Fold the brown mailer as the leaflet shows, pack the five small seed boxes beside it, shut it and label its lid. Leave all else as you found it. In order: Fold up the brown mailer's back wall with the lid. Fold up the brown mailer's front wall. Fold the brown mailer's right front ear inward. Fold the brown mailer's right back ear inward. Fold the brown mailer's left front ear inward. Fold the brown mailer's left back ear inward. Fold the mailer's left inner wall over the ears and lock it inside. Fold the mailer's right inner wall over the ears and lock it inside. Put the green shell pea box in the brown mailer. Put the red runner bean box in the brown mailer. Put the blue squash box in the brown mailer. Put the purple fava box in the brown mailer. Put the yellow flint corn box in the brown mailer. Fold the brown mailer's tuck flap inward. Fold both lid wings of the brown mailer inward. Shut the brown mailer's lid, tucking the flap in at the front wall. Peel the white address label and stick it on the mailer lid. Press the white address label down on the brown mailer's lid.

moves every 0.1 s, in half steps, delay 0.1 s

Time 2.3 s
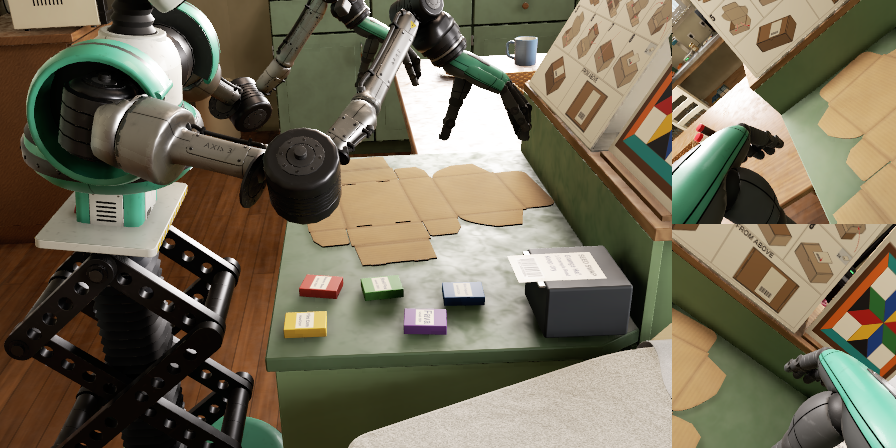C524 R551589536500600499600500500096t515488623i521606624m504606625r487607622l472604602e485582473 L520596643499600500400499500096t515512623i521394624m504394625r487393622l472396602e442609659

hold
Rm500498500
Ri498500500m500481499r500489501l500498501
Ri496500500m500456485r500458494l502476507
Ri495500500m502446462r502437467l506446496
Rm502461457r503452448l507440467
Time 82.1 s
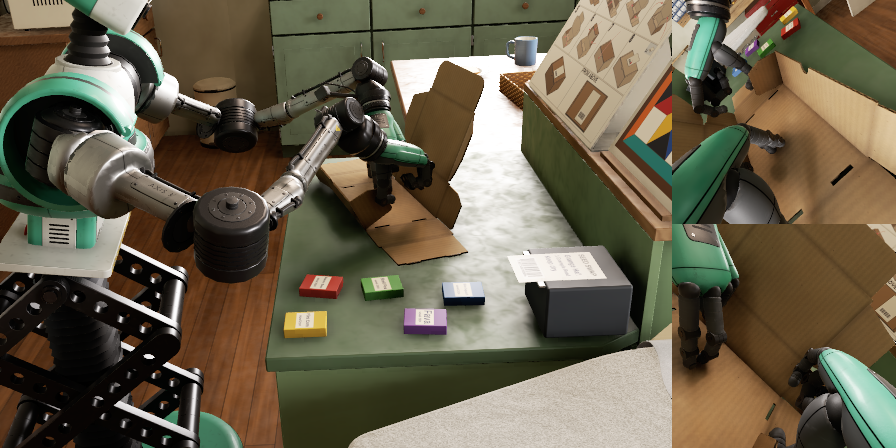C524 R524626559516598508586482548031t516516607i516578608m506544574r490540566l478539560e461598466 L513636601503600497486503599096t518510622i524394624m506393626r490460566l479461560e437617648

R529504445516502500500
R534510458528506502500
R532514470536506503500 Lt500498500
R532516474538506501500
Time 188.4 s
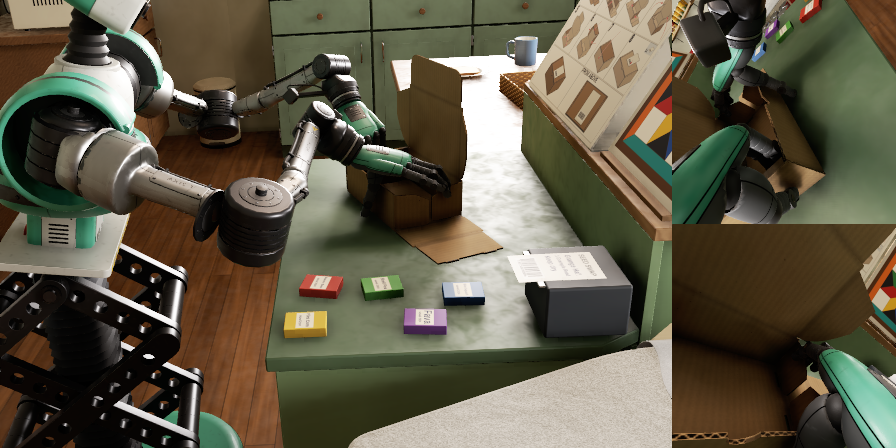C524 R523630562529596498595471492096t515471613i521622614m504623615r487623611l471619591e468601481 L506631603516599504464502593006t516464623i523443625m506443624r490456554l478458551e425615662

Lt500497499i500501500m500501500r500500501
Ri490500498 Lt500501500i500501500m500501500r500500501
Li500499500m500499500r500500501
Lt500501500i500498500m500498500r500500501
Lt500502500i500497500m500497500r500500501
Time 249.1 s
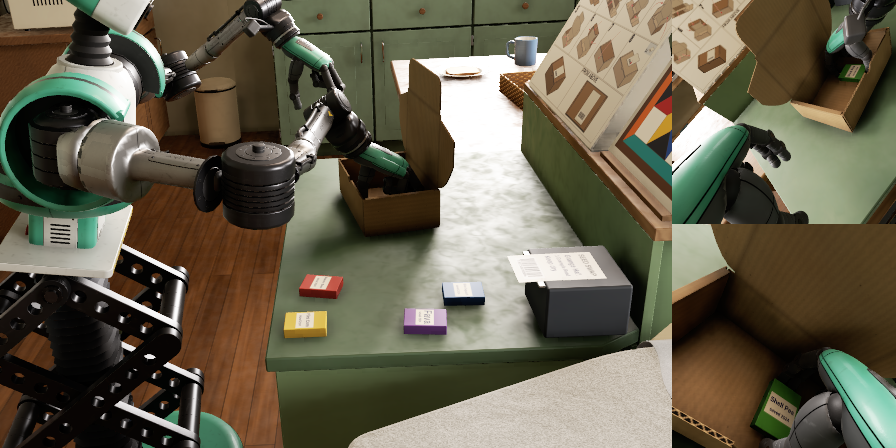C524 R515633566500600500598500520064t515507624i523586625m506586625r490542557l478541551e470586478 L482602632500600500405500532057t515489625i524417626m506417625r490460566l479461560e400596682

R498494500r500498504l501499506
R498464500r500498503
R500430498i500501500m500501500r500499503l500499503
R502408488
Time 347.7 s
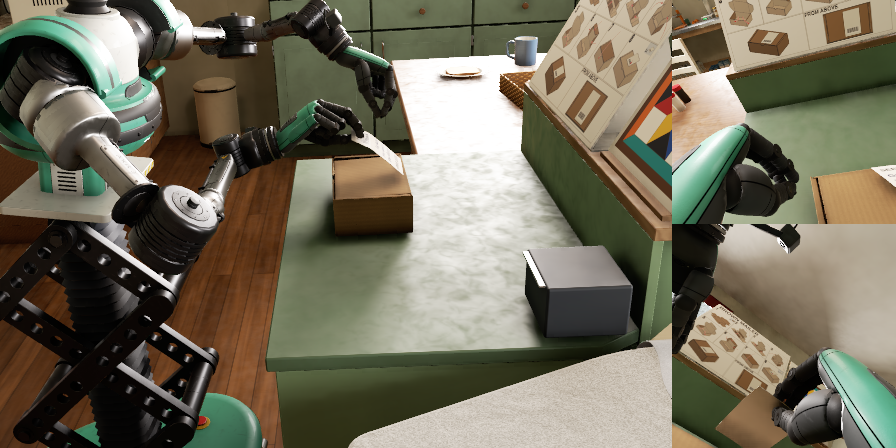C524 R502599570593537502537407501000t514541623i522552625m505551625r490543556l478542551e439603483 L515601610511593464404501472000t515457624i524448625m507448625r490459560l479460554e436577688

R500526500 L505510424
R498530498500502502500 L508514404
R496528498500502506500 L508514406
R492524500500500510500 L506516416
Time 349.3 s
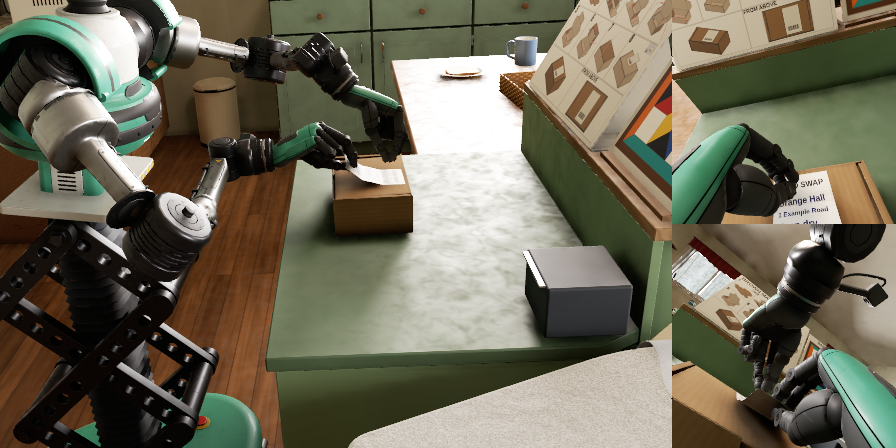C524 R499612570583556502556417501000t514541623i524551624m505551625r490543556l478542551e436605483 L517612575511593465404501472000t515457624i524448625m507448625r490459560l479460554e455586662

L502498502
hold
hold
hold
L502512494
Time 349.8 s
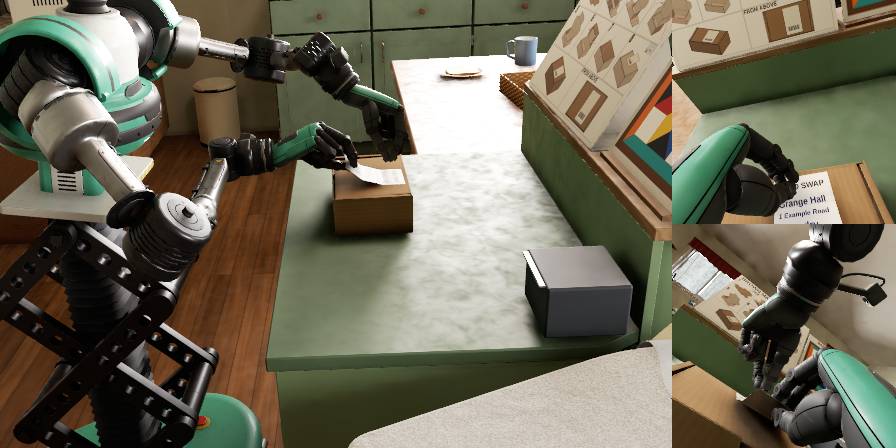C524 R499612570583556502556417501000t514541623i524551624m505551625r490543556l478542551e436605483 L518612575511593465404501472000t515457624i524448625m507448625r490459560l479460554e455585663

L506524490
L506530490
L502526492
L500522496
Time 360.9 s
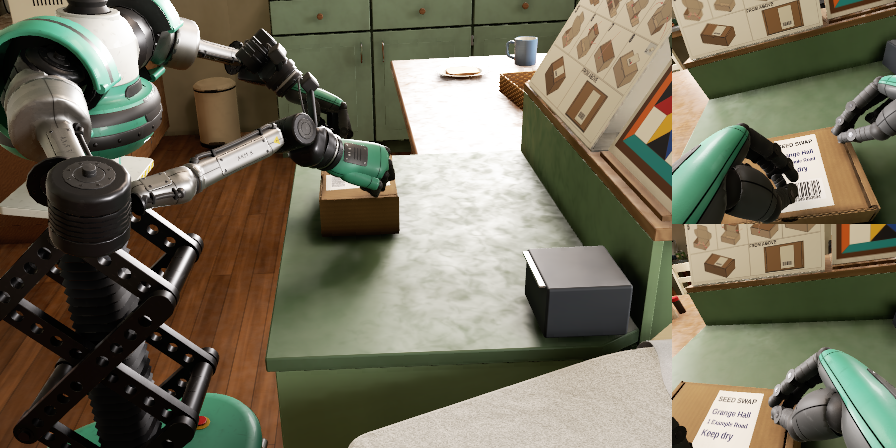C524 R508611551508571570599500489000t515542624i524552625m506551625r490541561l479540555e422581456 L493608575510593464403501475002t516462624i524445625m505445625r490459562l479461557e451588668

R496468466488494495500t500496500i500503500m500503501r500500502 L524472551502502500500i500496500r500500502
R496478460488494493500t500492500i500507500m500507500r500500502l500500502 L522474551t500505500i500494500m500494500l500500501
R496480460488494493500t500497500i499503500m500503500r500500502 L520476553502504498500t500503500r500501501
R496480460486494493500t500493500i500507500m500507500l500499501 L517478557502506496500t500505500i500495500m500495500r500501501
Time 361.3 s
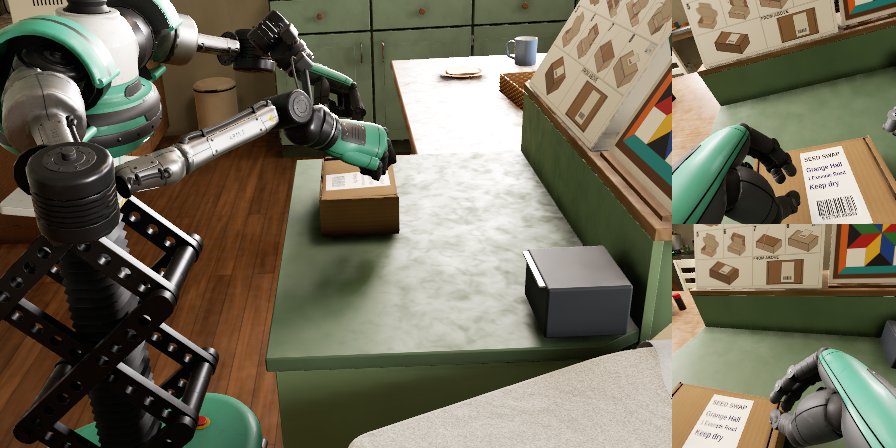C524 R507604544508576564600495493005t515537624i524557625m506557625r490541564l478540558e419575453 L498602586510593465403501476015t515469624i524439625m506438625r490459565l479461559e447582676

R496480462486494493500t500497500i500503500m500503500r500500502 L515480563502510496500t500503501i500496500
R494480462486492493500t500493500i500506500m500506500r500499501 L509484568504514494500t500505501i500495500m500495500r500500501
R494482462488492495500t500497500i500502500m500502500l501500501 L505486572506516492500
R496480460488494495500t500494500i500506500m500506500 L503486574506516492500t500505500i500495500m500495500
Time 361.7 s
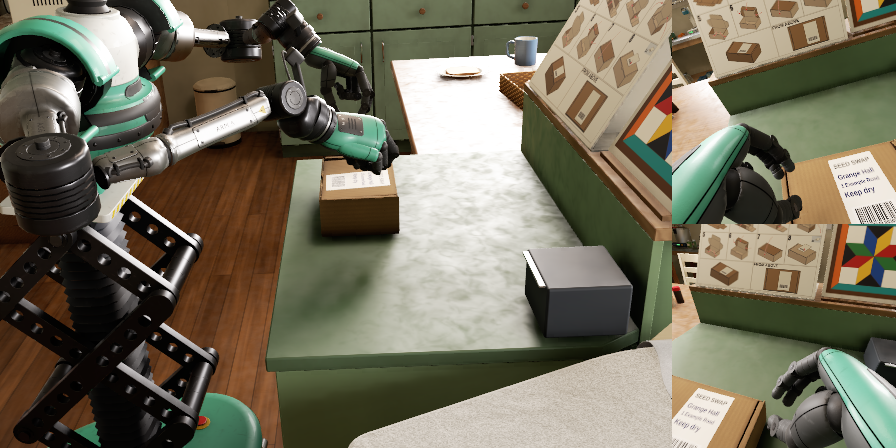C524 R506600535510582557599489498018t515531624i524563625m506563625r490541566l478539559e414571450 L501598599511593465402505482026t515474624i524433625m506432625r490460566l478461559e437578687

R496480460486494495500t500498500i500503500m500503500 L503486574504518492500t500502500i500498500m500498500
R496480462486494493500t500494500i500506500m500506500 L503488574504518492500t500505500i500495500m500495500
R496482462488494493500t500497500i500502500m500502500 L505488576506518490500t500503500i500497500m500498500
R494482462488494493500t500493500i500506500m500506500 L505488574506518490500t500506500i500494500m500495500
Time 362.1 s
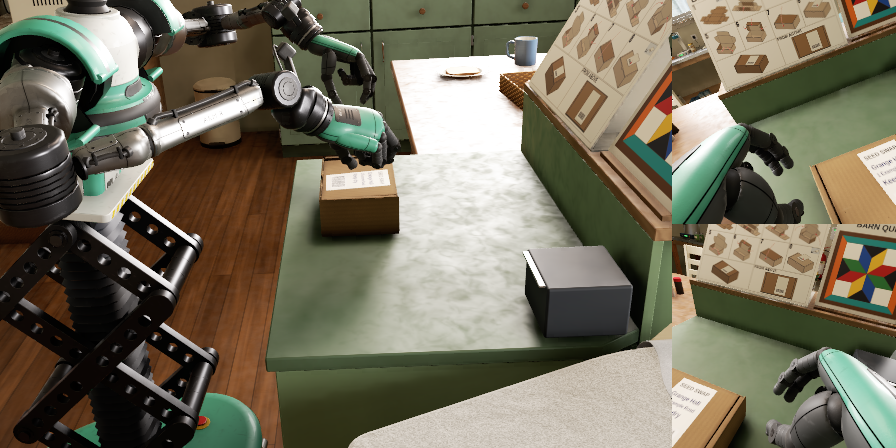C524 R505596527511587549599485504028t515525624i524569625m506569625r490540566l479539560e410568448 L502595614512594467401511495035t515478624i524428625m506428625r490460566l478461559e421570697

R496480460486494495500t500497500i500502500m500502500 L503488574506518492500t500502500i500498500m500498500
R496480460486494495500t500494500i500506500m500506500 L503488574504518492500t500506500i500495500m500494500
R496480460486494493500t500498500i500503500m500502500 L505486576504518492500t500502500i500498500m500498500
R494482462488494493500t500494500i500506500m500506500 L505486576506518492500t500506500i500494500m500494500
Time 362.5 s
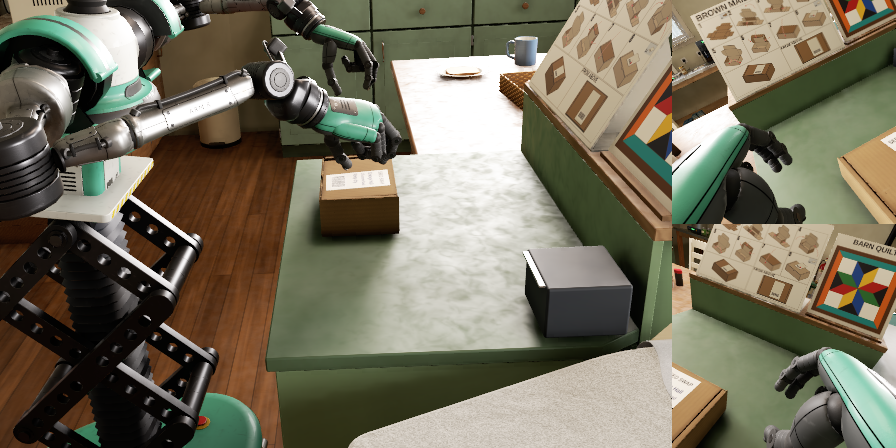C524 R504592518513590541598481510039t515520624i524574625m506574625r490540566l479539560e405565447 L503592630515594469402518509045t515483624i524423625m506423625r490460566l478461559e406560702

R494482462488492495500t500498500i500502500m500502500 L503488570506518492500
R496480462486492495500t500493500i500506500m500506500 L502492544502512494500
R496482464486494493500m500505500
R497490476 L500500502
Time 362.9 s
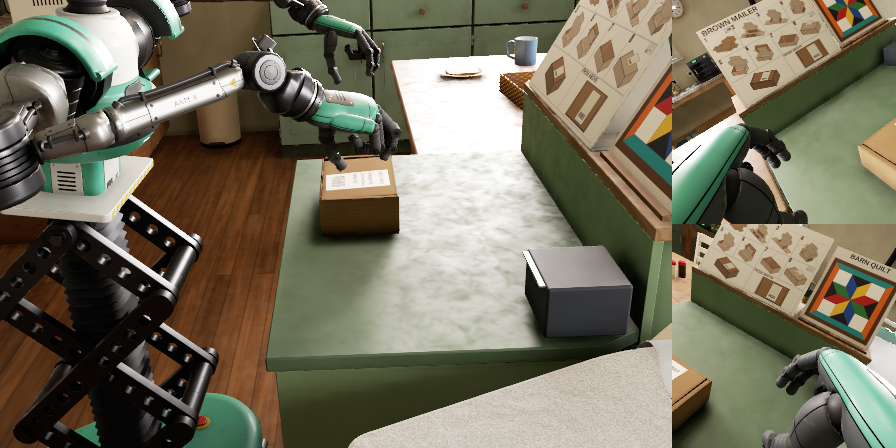C524 R503588510516593533596478517050t515515624i524579625m506579625r490540566l479539560e401563446 L503590644517594470405524521056t515489624i524417625m506417625r490460566l478461559e397554702

hold
R500498498
hold
hold
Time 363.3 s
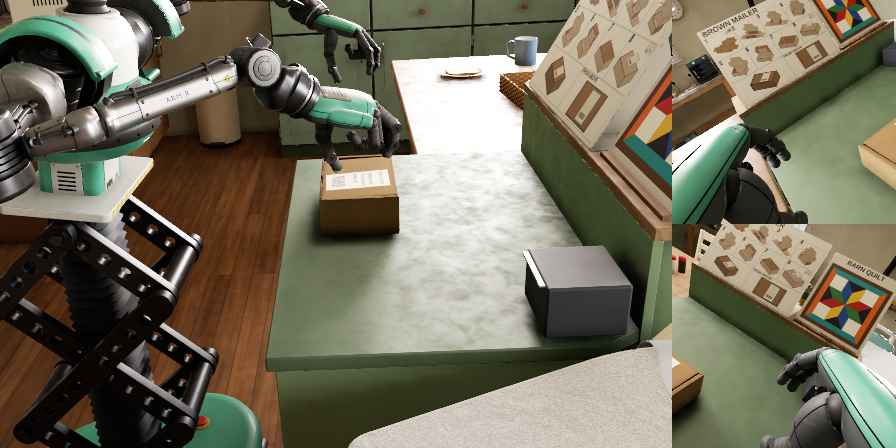C524 R503587507517594530595476519057t514511624i524583625m506583625r490540566l479539560e399562446 L503590644517594470405524521057t515489624i524417625m506417625r490460566l478461559e397554702

hold
hold
hold
hold
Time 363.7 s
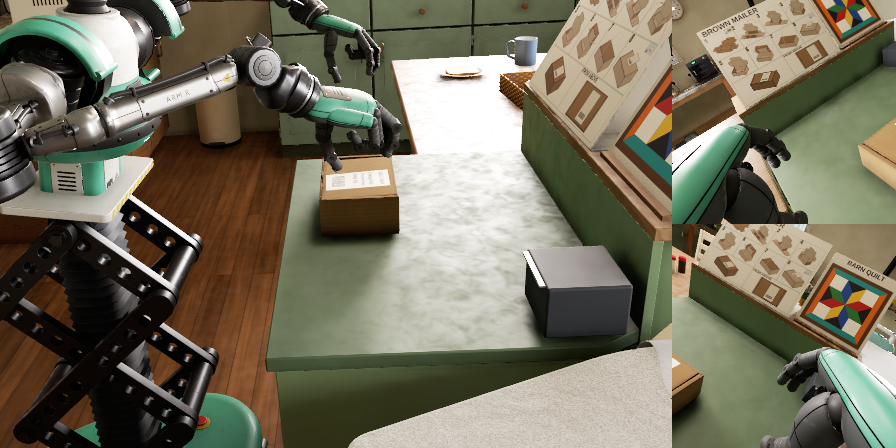C524 R503587507517594530595476519057t514511624i524583625m506583625r490540566l479539560e399562446 L503590644517594470405524521057t515489624i524417625m506417625r490460566l478461559e397554702

hold
hold
hold
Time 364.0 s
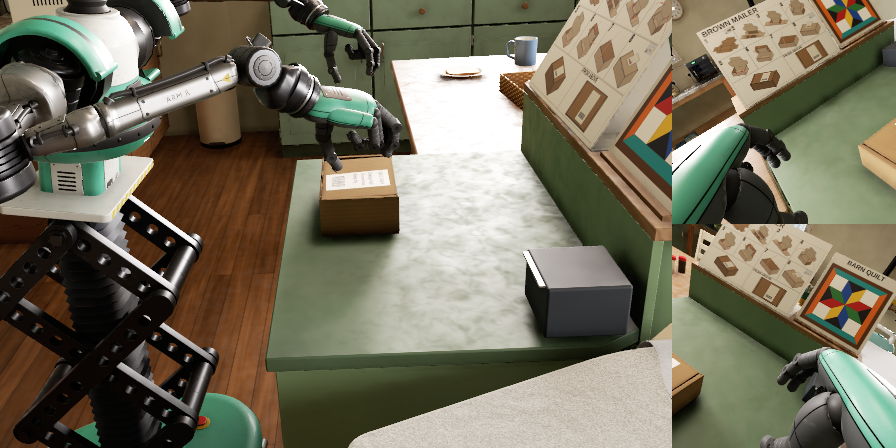C524 R503587507517594530595476519057t514511624i524583625m506583625r490540566l479539560e399562446 L503590644517594470405524521057t515489624i524417625m506417625r490460566l478461559e397554702

hold
hold
hold
hold
hold
R500500500
done
